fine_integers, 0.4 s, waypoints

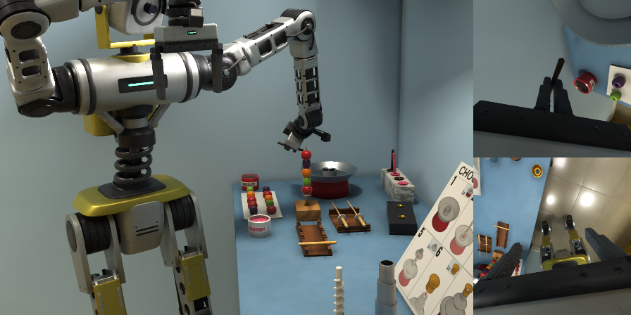R 342 0 458, 0 0 -100, 0 -100 0, 110. L -160 610 161, -79 20 -58, 27 -74 -62, 7. Base. Camera 1277 -470 586, -83 50 -25, 53 85 -5
34179,29,45761,-31415,17,-5,11000,-16031,60961,16084,-23189,-7332,10736,729,0,0,0

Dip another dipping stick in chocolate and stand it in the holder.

34176,39,45779,-31410,20,-9,11000,-7310,67471,17194,-20568,-10824,4937,802,1,0,-1
